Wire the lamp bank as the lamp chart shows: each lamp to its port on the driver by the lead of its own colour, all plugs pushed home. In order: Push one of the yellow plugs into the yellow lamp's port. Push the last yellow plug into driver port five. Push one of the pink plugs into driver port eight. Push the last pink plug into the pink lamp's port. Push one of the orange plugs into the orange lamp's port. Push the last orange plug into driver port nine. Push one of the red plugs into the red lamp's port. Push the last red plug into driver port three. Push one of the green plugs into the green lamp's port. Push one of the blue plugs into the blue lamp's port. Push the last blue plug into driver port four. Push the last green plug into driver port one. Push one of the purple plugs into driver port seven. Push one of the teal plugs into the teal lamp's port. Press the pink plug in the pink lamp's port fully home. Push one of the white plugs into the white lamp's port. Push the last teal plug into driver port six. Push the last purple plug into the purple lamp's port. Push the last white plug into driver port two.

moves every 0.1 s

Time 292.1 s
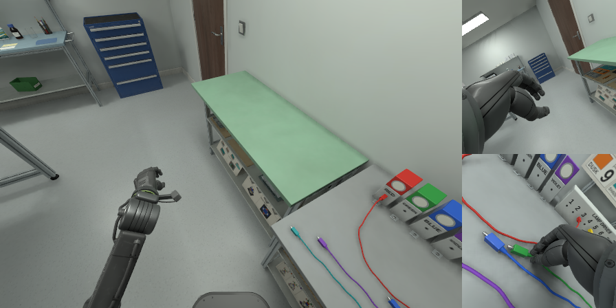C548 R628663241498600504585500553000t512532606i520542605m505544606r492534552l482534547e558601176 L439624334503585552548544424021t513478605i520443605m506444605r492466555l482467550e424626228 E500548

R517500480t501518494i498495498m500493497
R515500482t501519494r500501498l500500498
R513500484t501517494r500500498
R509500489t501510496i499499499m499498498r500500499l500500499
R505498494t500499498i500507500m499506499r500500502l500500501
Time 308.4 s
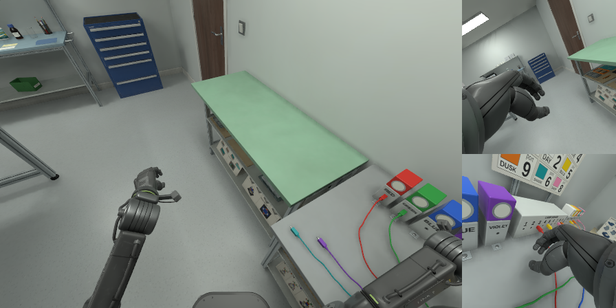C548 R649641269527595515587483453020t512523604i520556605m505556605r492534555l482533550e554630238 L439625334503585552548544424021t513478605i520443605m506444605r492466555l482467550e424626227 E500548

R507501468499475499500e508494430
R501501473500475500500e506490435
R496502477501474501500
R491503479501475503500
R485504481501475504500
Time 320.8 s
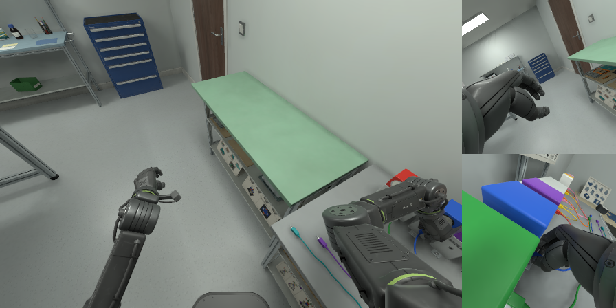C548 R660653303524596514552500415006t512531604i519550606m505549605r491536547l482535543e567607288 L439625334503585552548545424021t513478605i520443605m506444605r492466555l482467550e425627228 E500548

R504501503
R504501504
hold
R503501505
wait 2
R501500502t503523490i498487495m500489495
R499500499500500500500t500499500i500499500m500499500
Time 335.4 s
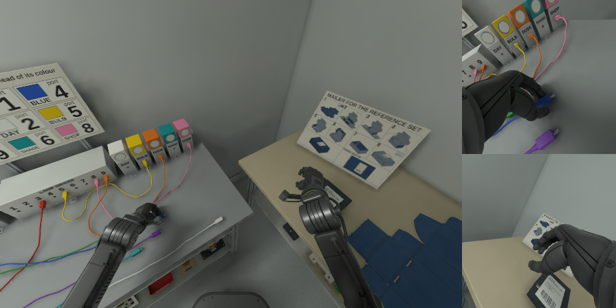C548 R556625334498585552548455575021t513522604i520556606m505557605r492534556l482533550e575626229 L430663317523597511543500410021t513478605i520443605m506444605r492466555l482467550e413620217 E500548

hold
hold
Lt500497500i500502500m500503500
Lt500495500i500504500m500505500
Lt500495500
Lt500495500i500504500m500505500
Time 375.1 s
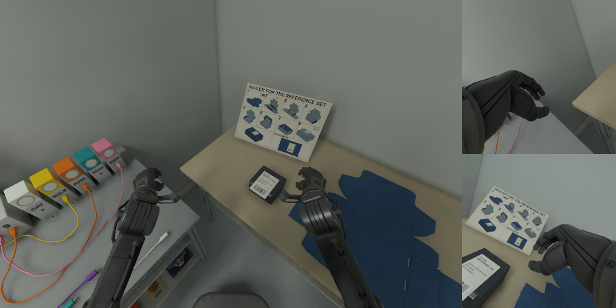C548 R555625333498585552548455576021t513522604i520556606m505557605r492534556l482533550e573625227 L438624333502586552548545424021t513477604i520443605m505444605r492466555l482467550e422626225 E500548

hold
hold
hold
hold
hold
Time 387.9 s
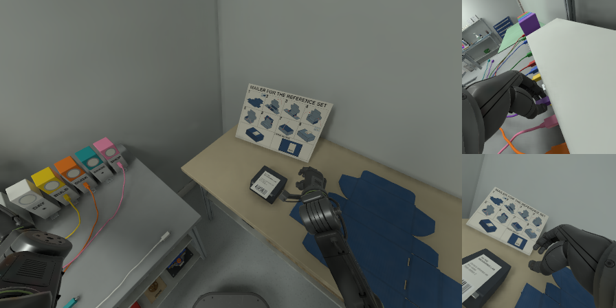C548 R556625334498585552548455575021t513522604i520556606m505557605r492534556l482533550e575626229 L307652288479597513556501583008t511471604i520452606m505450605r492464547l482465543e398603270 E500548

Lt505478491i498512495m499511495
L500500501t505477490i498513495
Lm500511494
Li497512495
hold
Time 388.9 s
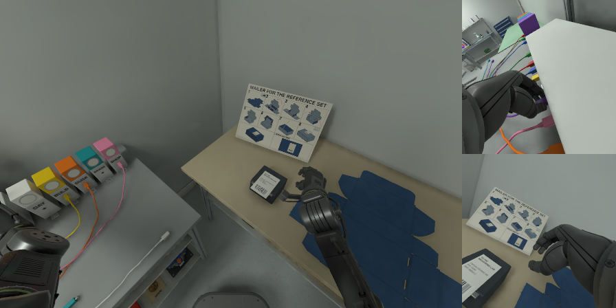C548 R556625334498585552548455575021t513522604i520556606m505557605r492534556l482533550e575626229 L306652289479597513555501583006t511470604i520451606m505450605r492464547l482465543e397602271 E500548

L496501507
L495501507
L495501506
L496501505
L498501505i494525487m499522487
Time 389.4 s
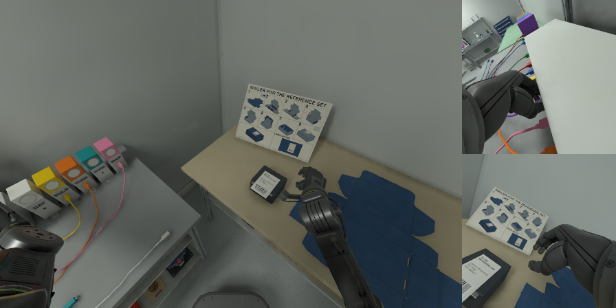C548 R556625334498585552548455575021t513522604i520556606m505557605r492534556l482533550e575626230 L305652290479597513555500583006t510469603i520451606m505450605r492464547l482465543e395599272 E500548

hold
L499501506
hold
hold
L498501505
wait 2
L500500502500500500500t506469483i496519491m499517491
L502499499t502489496i499507498m500506498
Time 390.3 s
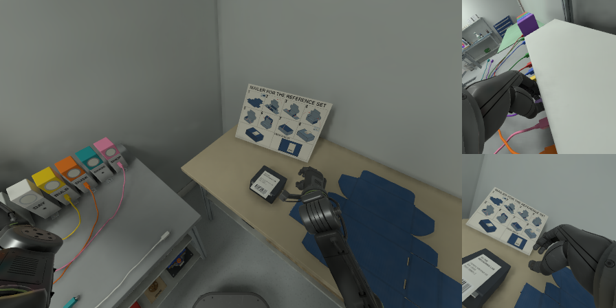C548 R556625335498585552548455575021t513522604i520556606m505557605r492534556l482533550e575626230 L305652290479597513555500584006t510469603i520451606m505449605r492464547l482465543e395599272 E500548

L502499498t500501500i501500500m501500500
Li501499500m501499500
Lt500502500i500499500m500499500
L502497498i499498499m500499499
L506490496t501506500i500494499m500495499r500501501l500501501
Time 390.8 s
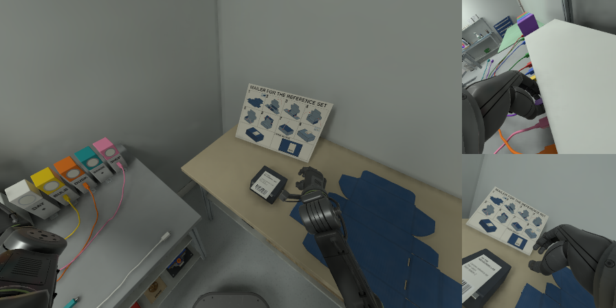C548 R556625334498585552548455575021t513522604i520556606m505557605r492534556l482533550e575626229 L306652289479597513555501584012t510472603i520448606m505446606r492464547l482465543e397601271 E500548

L511482492500501500500i499493498m500494499r500501504e518514504
L520476484500503501500t502505501i500496500m500496500r500501503l500502504e533522508
L528474476500505501500m500500501r500501506e543525513
L533476472500506501500i500501501m500502501e547521516
L532480471500507500500i500502500m500502500e543514518
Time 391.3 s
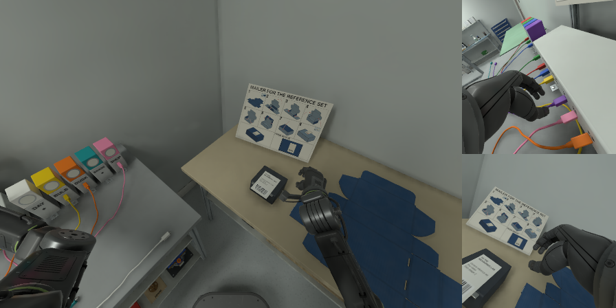C548 R556625334498585552548455575021t513522604i520556606m505557605r492534556l482533550e575626228 L313644283479597515559500581022t512478604i520443606m505442606r492466553l482467547e410609274 E500548

L526486476500506500500r500500502l501500501e533507516
L519491482l501500501e523503513
L512494489499502500500l500500501e515500510
L508496493l500500501e509498509
Ll500500501e505497506
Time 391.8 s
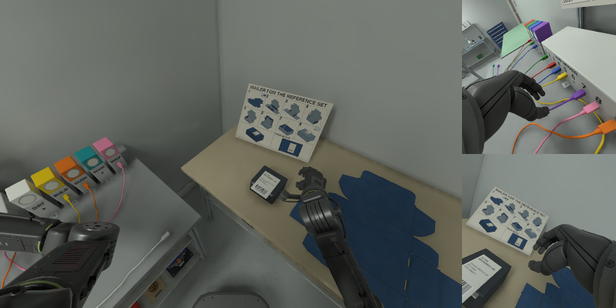C548 R556625334498585552548455575021t513522604i520556606m505557605r492534556l482533550e575626229 L321639276480597516564500577021t512478604i520444606m505444605r492466555l482467548e419611279 E500548

Ll500500501
Ll500500502
hold
hold
L499500490498504503500
L496500480495508506500
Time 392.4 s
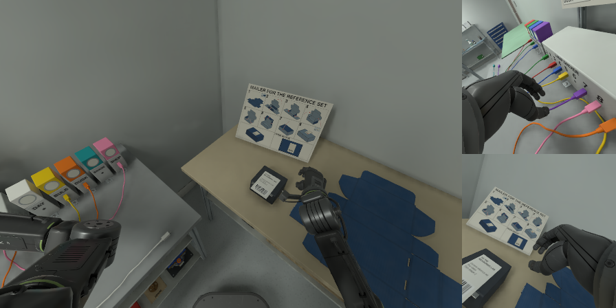C548 R556625334498585552548455575021t513522604i520556606m505557605r492534556l482533550e575626228 L321640276479597516565501576021t512478604i520444606m505444605r492466555l482467550e420611279 E500548

L494501468492512510500
L493501460490515512500
L494502457490517513500
L496503457490519513500
L501502461491520513500
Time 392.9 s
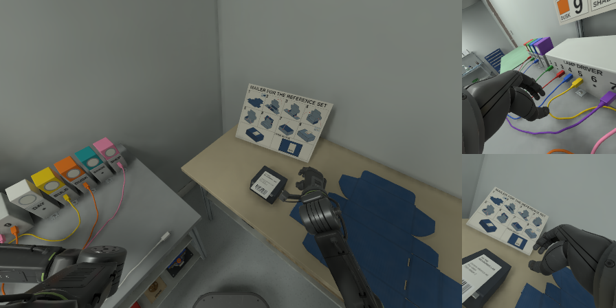C548 R556625334498585552548455575021t513522604i520556606m505557605r492534556l482533550e575626229 L318641261467594509577521560021t512478604i520444606m505444605r492466555l482467550e425620266 E500548

L507502466493521512500
L513502472495523510500
L519502477497524508500
L526502482498525505500
L532502487500525502500
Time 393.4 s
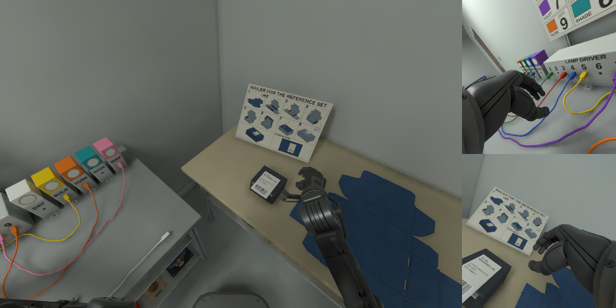C548 R556625334498585552548455575021t513522604i520556606m505557605r492534556l482533550e575626229 L323642250458590514588536530021t512478604i520444606m505444605r492466555l482467550e434629243 E500548

L538502492500525498500e526501427
L543503496501525494500e523493419
L548504498500525492500e519484412
L551506498500525490500e516474410
L554508498499524488500e511463409
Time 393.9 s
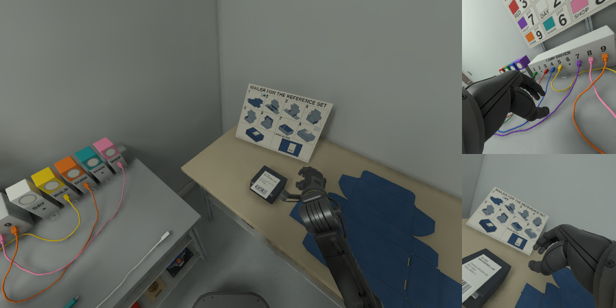C548 R556625334498585552548455575021t513522604i520556606m505557605r492534556l482533550e575626229 L340643249471592526595531497021t512478604i520444606m505444605r492466555l482467550e444626211 E500548

L556511497498524487500e504452412
L558513497497523486500e498443416
L559515496497522485500e491436424
L558515496496521484500e484434435
L555515496496520485500e484441451
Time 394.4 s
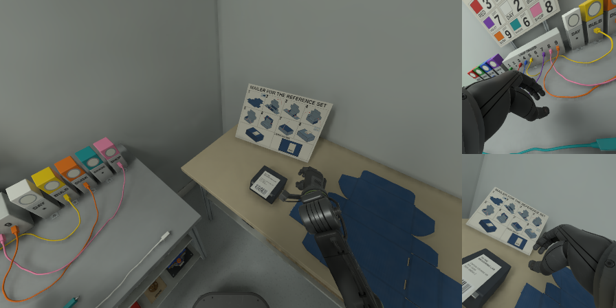C548 R556625334498585552548455575021t513522604i520556606m505557605r492534556l482533550e575626229 L364648248496596527593513466021t512478604i520444606m505444605r492466555l482467550e444604179 E500548

L546512496497516487500e487455467
L534509497498512490500
L522506499499508494500
L513504500499505496500
hold
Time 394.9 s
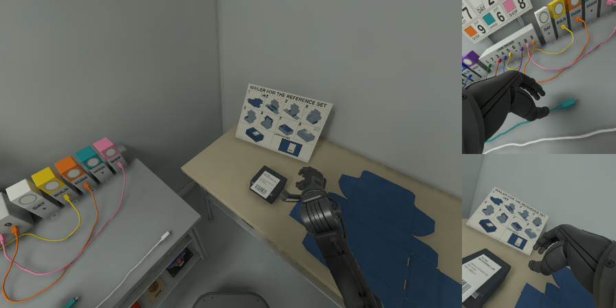C548 R556625334498585552548455575021t513522604i520556606m505557605r492534556l482533550e575626229 L378651247512597523587501451021t512478604i520444606m505444605r492466555l482467550e441592170 E500548

L503501500
hold
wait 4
L500500501
L499500502
hold
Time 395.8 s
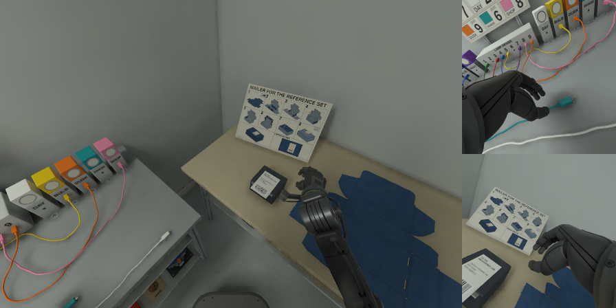C548 R556625334498585552548455575021t513522604i520556606m505557605r492534556l482533550e575626229 L379651247513597523587500450021t512478604i520444606m505444605r492466555l482467550e440592170 E500548

hold
L500500500
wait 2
L505507507500503500500
L509514514500507500500
L513522521500510500500
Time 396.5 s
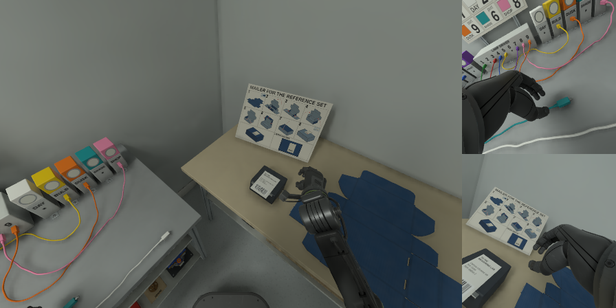C548 R556625334498585552548455575021t513522604i520556606m505557605r492534556l482533550e575626229 L380653249514596522585500448021t512478604i520444606m505444605r492466555l482467550e439593171 E500548

L514526522500510500500
L511525517500508500500
L507521510
L503513504
hold
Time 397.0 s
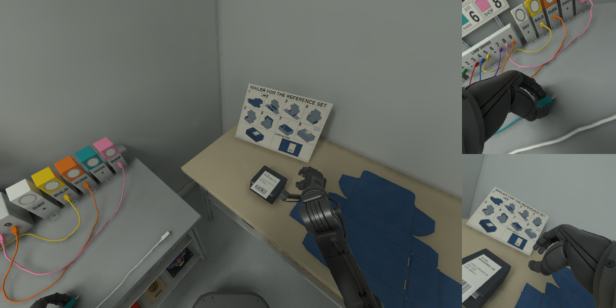C548 R556625334498585552548455575021t513522604i520556606m505557605r492534556l482533550e575626229 L384663255516597521579500439021t512478604i520444606m505444605r492466555l482467550e437597174 E500548

hold
hold
Lt501495500i500506500m500504501
hold
Lt500495500i500506500
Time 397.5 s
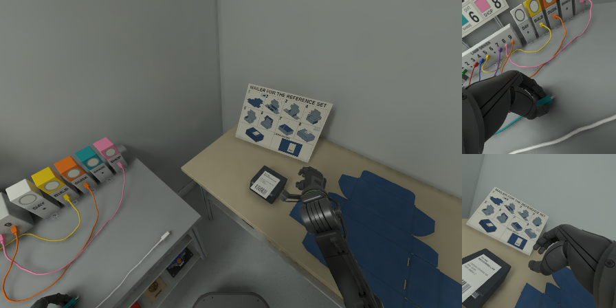C548 R556625334498585552548455575021t513522604i520556606m505557605r492534556l482533550e575626229 L384663255515597521579500439013t513474605i520449606m505446605r492466555l482467550e437598174 E500548

Lt500495500i500506499m500504500
Li500507499m500505500
Lt500501500i500501500
Lt500497499i499502499m500499500
Lt501487496i498506498m500503499r500500499l501500499
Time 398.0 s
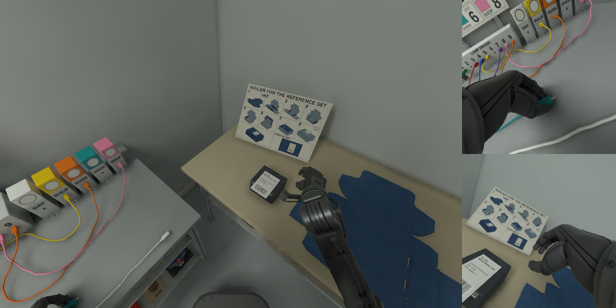C548 R556625334498585552548455575021t513522604i520556606m505557605r492534556l482533550e575626229 L384663255516597521579500439010t512474605i520451606m506449605r492466555l482467550e437598174 E500548

Lt503477492i497510496m499507497r500500497l501500498
Lt504473488i497513494m499510495
Lt504475489i497514494m499511495l501500498
Lr500500498l500500498
Li498515494r500500498
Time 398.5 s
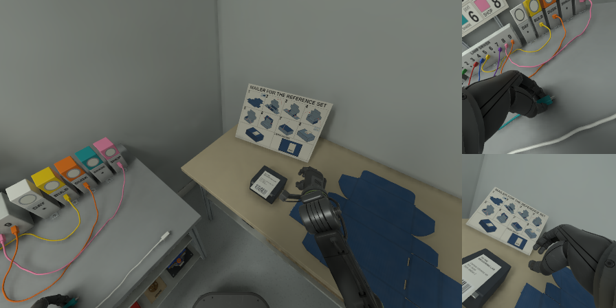C548 R556625334498585552548455575021t513522604i520556606m505557605r492534556l482533550e575626229 L384663255516597521579500439007t512470604i519451606m505450604r492466552l483467547e437598174 E500548

Lr500500498l500500498
hold
Li496514494r500500498l500499498
L500499500
L500491500
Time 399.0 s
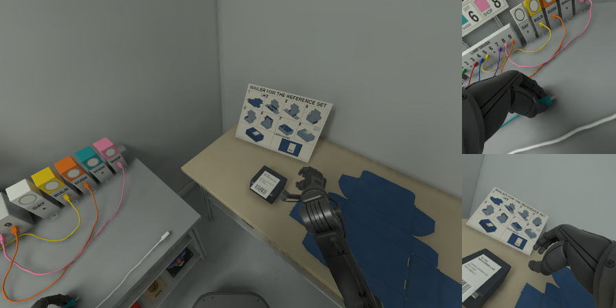C548 R556625334498585552548455575021t513522604i520556606m505557605r492534556l482533550e575626229 L384663255516597521579500439007t512471604i521452605m505450604r492466549l482466545e437598174 E500548

L500481500r500499498l500499499
L500472500t503482493i497510496m499507497l500499499
L500468500l500499499
L500469500r499499499l500499499
L500474500
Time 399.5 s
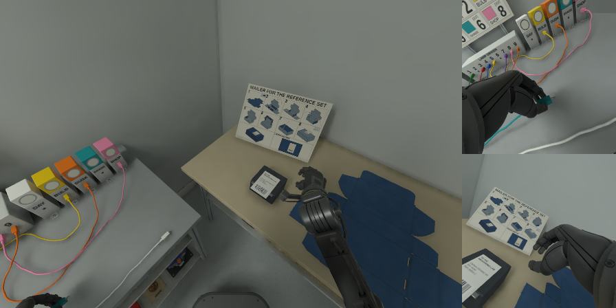C548 R556625334498585552548455575021t513522604i520556606m505557605r492534556l482533550e575626229 L384652255516597521579500439008t512471604i519451606m504450604r492465547l482465543e436594171 E500548

L500483500
hold
hold
hold
hold
B501501496
